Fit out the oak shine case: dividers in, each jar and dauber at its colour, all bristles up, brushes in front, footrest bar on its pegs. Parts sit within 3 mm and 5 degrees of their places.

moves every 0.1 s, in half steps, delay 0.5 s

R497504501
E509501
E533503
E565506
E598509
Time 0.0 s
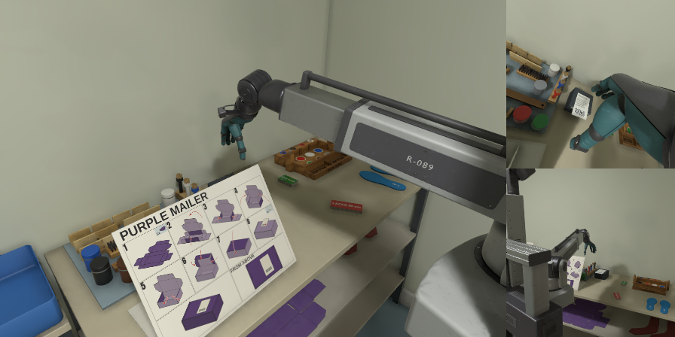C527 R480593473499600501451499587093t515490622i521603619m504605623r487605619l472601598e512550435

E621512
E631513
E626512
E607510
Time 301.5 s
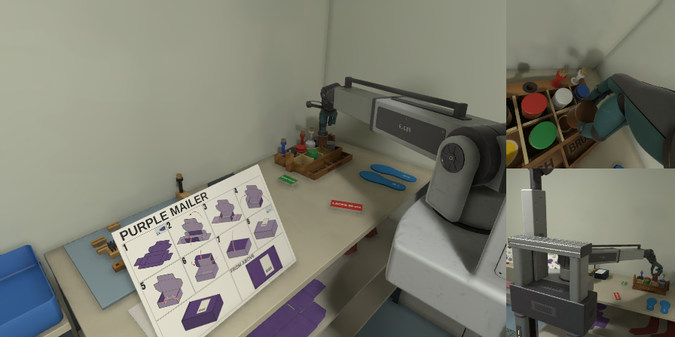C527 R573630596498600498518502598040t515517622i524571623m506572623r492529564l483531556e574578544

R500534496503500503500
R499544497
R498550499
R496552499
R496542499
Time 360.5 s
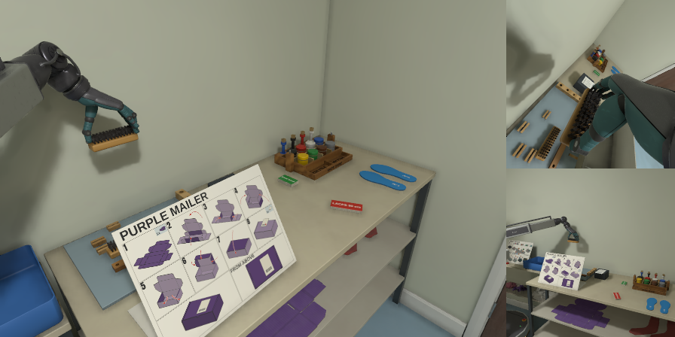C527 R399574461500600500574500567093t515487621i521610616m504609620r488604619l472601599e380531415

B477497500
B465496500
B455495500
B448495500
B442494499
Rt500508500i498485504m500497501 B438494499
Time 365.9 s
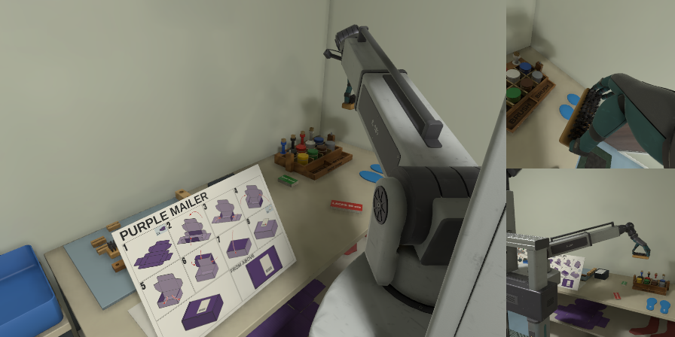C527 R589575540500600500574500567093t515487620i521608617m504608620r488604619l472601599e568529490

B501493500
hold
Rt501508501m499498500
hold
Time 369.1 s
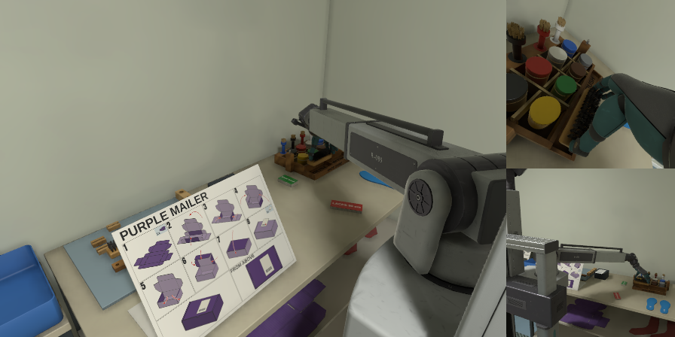C527 R565643566498600502575500567093t515487620i521608617m504608621r488604619l472601599e548590519

R497500501
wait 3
R497512497498500499500
R497524497496500498500
R496530498m501497500
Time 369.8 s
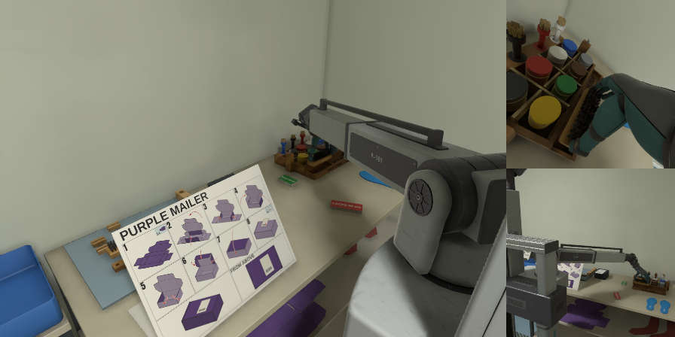C527 R565643566498600502575500567093t515487620i521608617m504608621r488604619l472601599e548590519

R496532498
R498530499
R497526501
R497524501
R496520500
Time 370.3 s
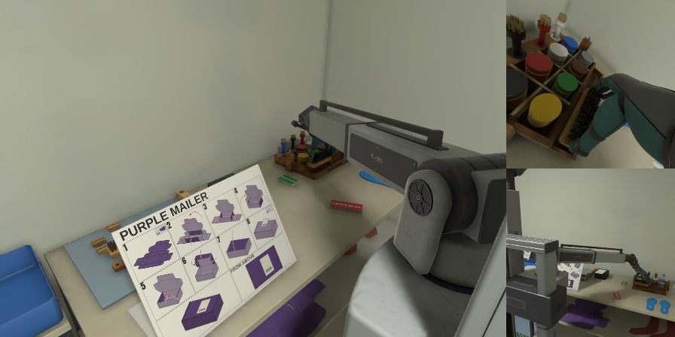C527 R565646566498600501575501567093t515487620i521608617m504608621r488604619l472601599e548592519

R498512499
hold
hold
hold
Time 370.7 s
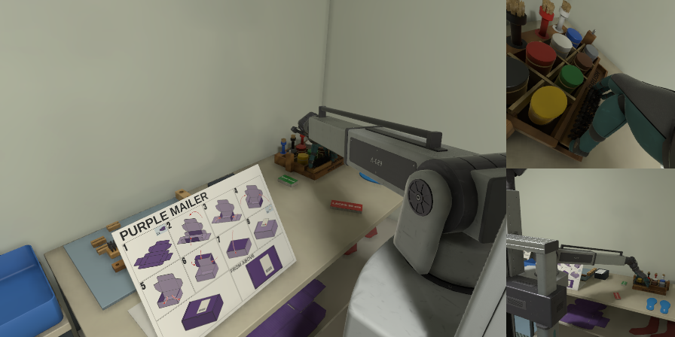C527 R565652566498600500575501567093t515487620i522608617m504608620r488604619l472601599e548598519

Rt499504501i499493503m500499501
Rt500501500i499500500m499500500
Rt500499500i500500499m500500499r500501500
Rt500499499i500500499m500501499l500501499
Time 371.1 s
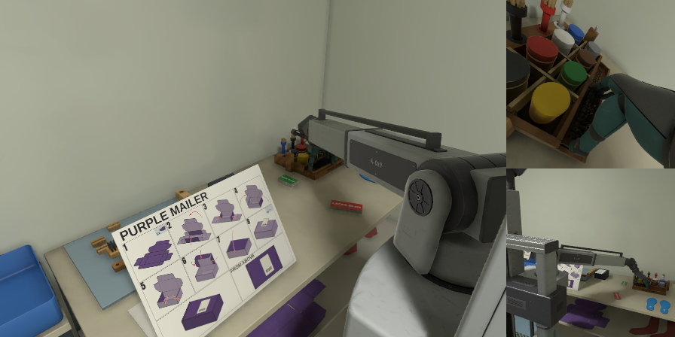C527 R565654566498600501574501567093t515487620i522608617m504608620r488604619l472601599e548600519

Rt500499499r500502500
R496502500t500499499i500501500m500502499r500502499l500502499
Rt500495497i500505497m500505497r500505497l500504497
Rt498495497i500505496m500506497r500503497l501505497
Rt497496498i500503497r500506496l500508494
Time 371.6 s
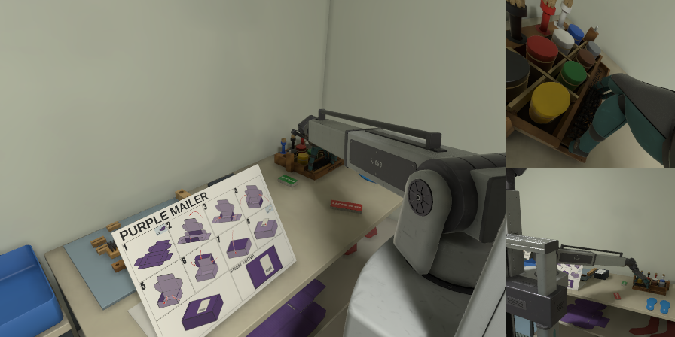C527 R565654565498600501574501567093t515485620i522610616m504609620r488605619l472601599e548600519

Rt500498499i500501499r500507496l500507495
R497498501
R497486501t502500500
R492470499
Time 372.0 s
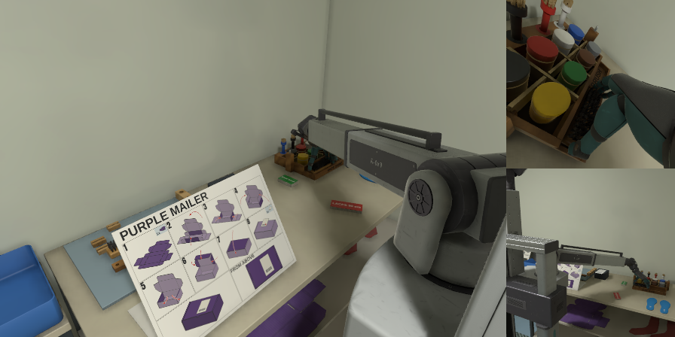C527 R565654566498600500575501567093t515480617i522614613m504614617r488609617l472605596e548600519

R486454497m500501500
R473442493
R455434488
R438432483
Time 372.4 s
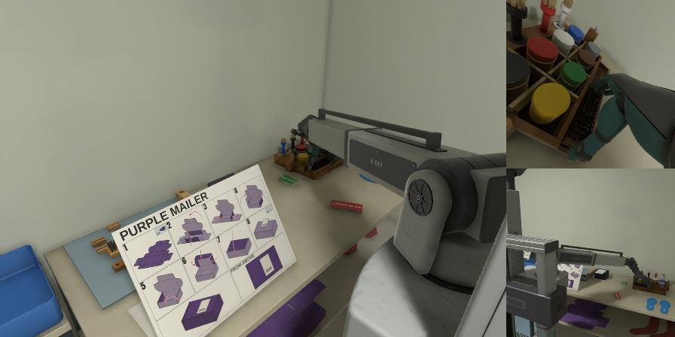C527 R565653566498600500575501567093t514479616i522615612m504615616r488616613l472611591e548599519

R426440481499500497500
R415450476
R410458476
R409466474
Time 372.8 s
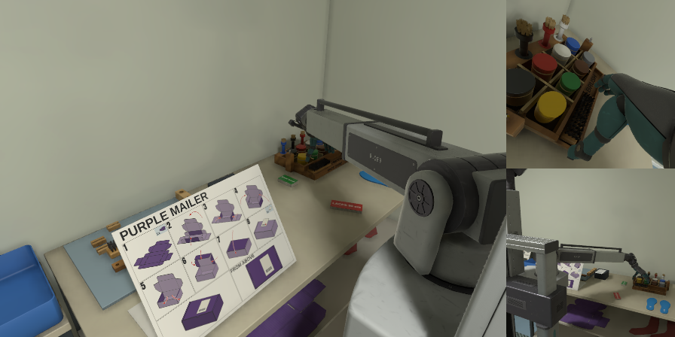C527 R561642564498600501575501567093t515479616i522615612m504616616r488616613l472612591e546591518

R409470474500498500500
R417480477
R428494481
R447504487
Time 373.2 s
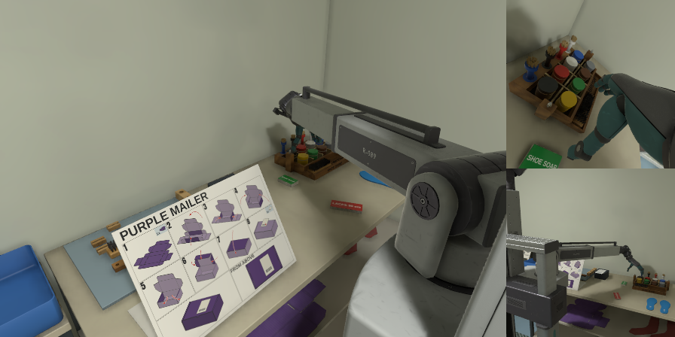C527 R545628559499600500575500567093t515479616i522615612m504616616r488616613l472612591e532579514

R469514492
R484518496
hold
hold
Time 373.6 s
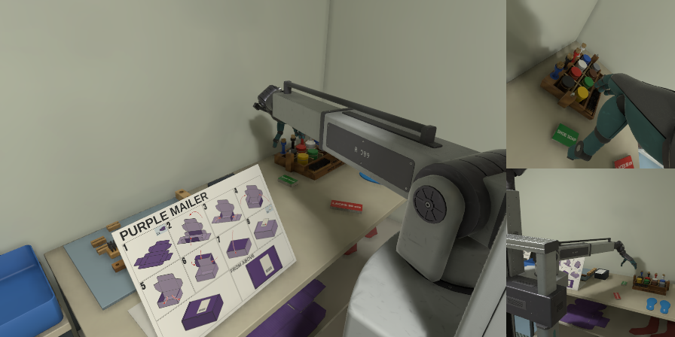C527 R526622554499600501574500567093t515479616i522615612m504616616r488616613l472612591e515573509

hold
B500502500
B500507500
B500514500
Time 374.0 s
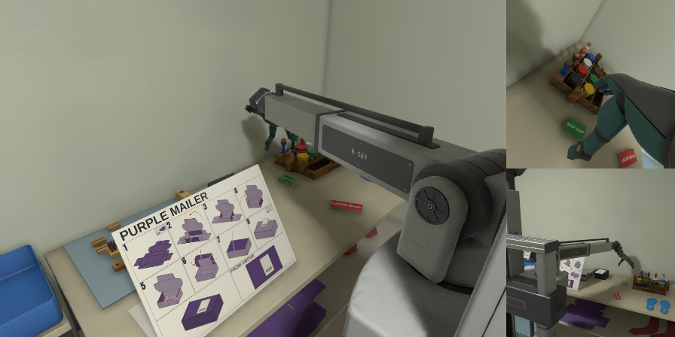C527 R520624552499600501574500567093t515479616i522615612m504616616r488616613l472612591e509574507

B500521500
R494502498 B501529499
B501538497
B501545498
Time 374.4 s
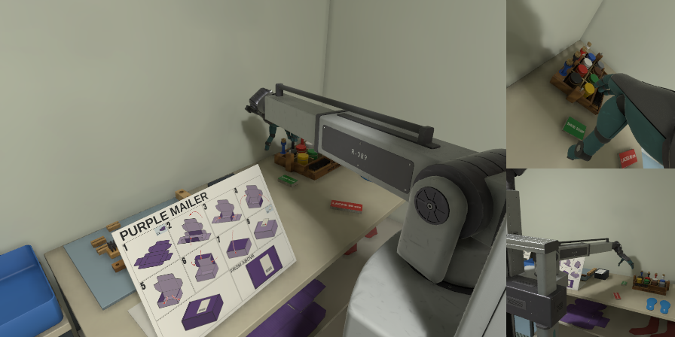C527 R520624552499600500574500567093t515479616i522615612m504616616r488616613l472612591e509574507

B500549501
B500552502
B500556501
B500560501
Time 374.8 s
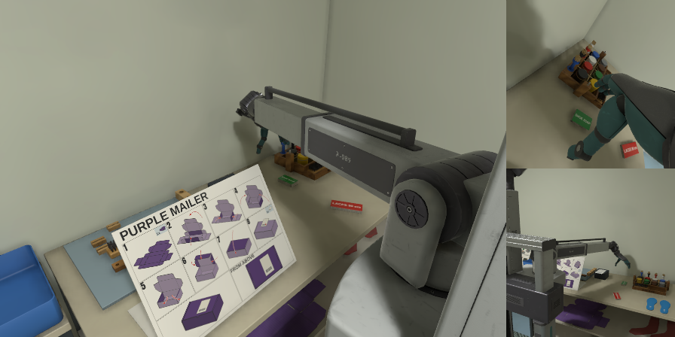C527 R511626547500600500574501567093t515479616i522615612m504616616r488616613l472612591e502574500

B501564501
B501567500
B501569500
B500572502
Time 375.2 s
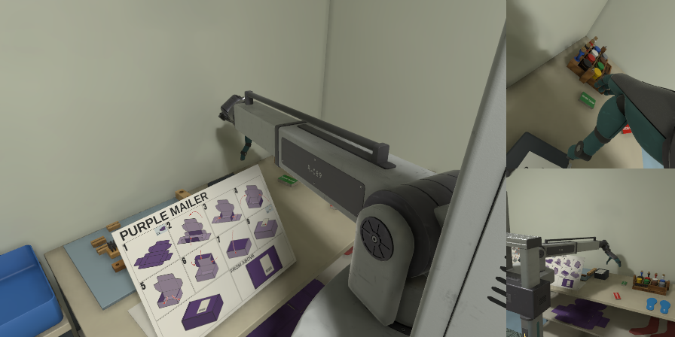C527 R495625530499600500574500567093t515479616i522615612m504616616r488616613l472612591e488573484

B501572501
B501569499
B501567499
B501565500
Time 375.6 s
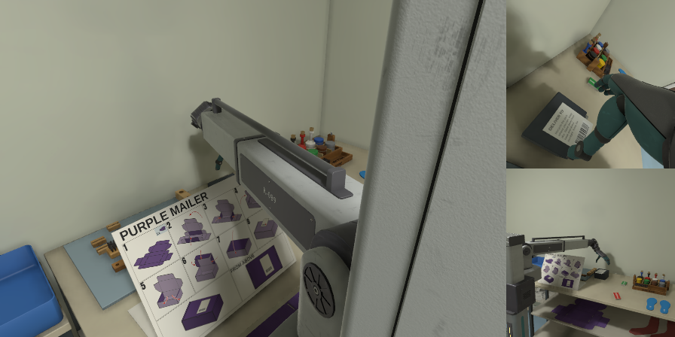C527 R474623509500600501574500567093t515479616i522615612m504616616r488616613l472612591e468573466

B500562500
B500558500
B501553500
B501549500
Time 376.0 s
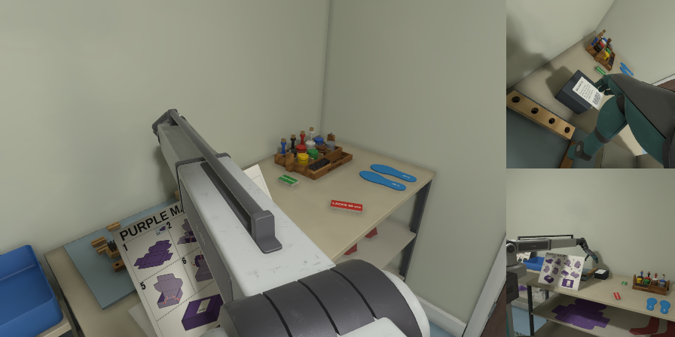C527 R447625487499600500574500567093t515479616i522615612m504616616r488616613l472612591e439575443

B500544500
B500537500
B500530500
B500524500
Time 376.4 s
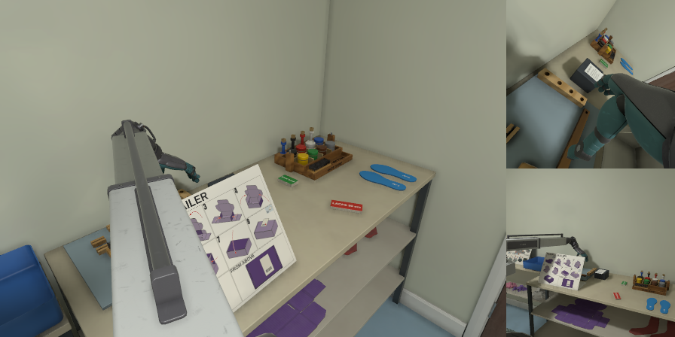C527 R429624471499600501574500567093t515479616i522615612m504616616r488616613l472612591e424575429

B500517500
B500509500
hold
hold
